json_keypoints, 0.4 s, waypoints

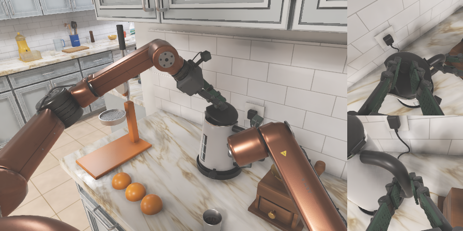R 768 77 1052, 73 33 -59, 42 -91 2, 22. L 780 198 1191, 64 -32 -70, -70 -64 -34, 22. Camera 138 -228 1545, 62 64 -46, 69 -72 -7
{"right": {"points": [679.8, 36.8, 1123.0, 758.9, 95.7, 1051.5, 776.7, 57.6, 1052.3]}, "left": {"points": [704.1, 237.2, 1275.3, 765.6, 184.8, 1184.2, 795.0, 211.6, 1198.4]}}

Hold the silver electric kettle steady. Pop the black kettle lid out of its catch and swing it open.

{"right": {"points": [679.9, 34.6, 1123.3, 763.2, 84.4, 1052.0, 771.7, 66.2, 1052.0]}, "left": {"points": [690.9, 194.3, 1292.3, 768.6, 168.1, 1204.1, 782.1, 177.4, 1215.6]}}
